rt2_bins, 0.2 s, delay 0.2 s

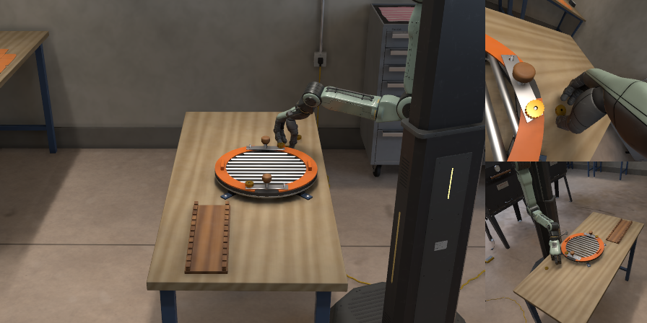R 410 308 34, 0 0 -100, 97 25 0, 37, tips 19 28 148, 31 84 150, 8 85 149, -13 48 79. Base. Camera -1755 1201 1140, 85 -28 -45, -32 -95 0

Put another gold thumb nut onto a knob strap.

0 128 128 127 128 128 128 173 128 128 128 128 128 128 128 128 128 128 128 128 128 128 128
